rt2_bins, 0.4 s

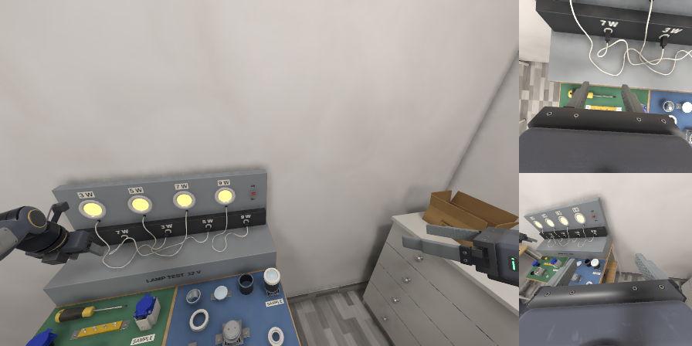R 265 -383 331, 82 37 -43, 32 -93 -20, 110. L 533 440 137, 46 0 -89, 2 -100 0, 60. Base. Camera 62 -16 594, 89 -16 -43, -17 -98 0

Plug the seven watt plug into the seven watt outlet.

1 128 128 128 128 128 128 0 128 128 128 128 128 128 117 128 128 128
